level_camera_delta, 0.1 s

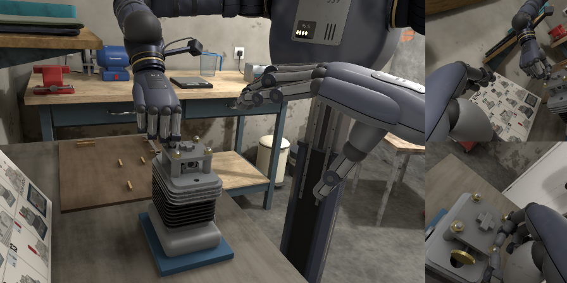R -71 232 552, 0 100 0, 42 0 -91, 1, tips 18 34 105, 19 58 108, 6 44 72, -10 40 63, -21 39 57. L 90 120 319, -51 76 40, 60 65 -47, 96, tips 15 12 123, 21 -106 124, 4 -107 125, -13 -107 121, -28 -103 103. Base. Camera 1286, 3 36 93, 100 -7 0

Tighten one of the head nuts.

R500500501500506500499t502519489i503481487m500500497r500500498l501501499 L500500501t500499501i500500500m500501500l500498500 B500500500
